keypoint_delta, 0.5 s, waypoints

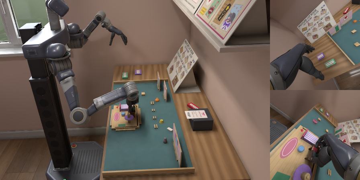R -65 830 1237, -1 100 3, -1 -3 100, 6, tips 18 31 106, 18 61 108, 7 44 65, -10 42 58, -22 41 52. L -157 607 1802, 0 100 0, -100 0 -2, 96, tips 15 12 123, 21 -106 124, 4 -106 125, -13 -107 122, -28 -104 102. Base. Camera 1697, -2 49 87, 100 4 0

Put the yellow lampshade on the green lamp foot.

R500497500501500491501500507t499494500i499505500m500499508r500500503l500499504 L500500500500500500500500500 B500500500
